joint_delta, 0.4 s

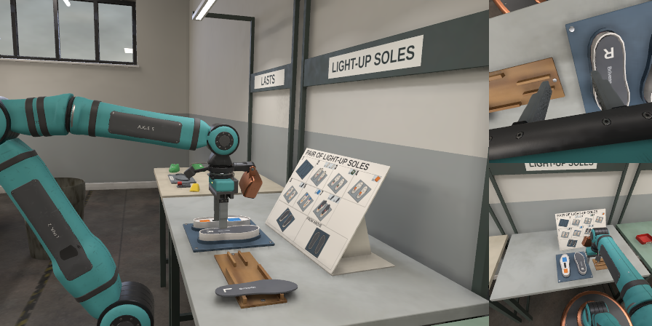R joints 26 -35 134 0 81 -3, 286 -107 91, 0 1 -100, 40 92 1, 60. Camera -291 -914 398, 62 77 -15, 78 -63 2

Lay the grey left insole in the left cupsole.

R697515493493493304500
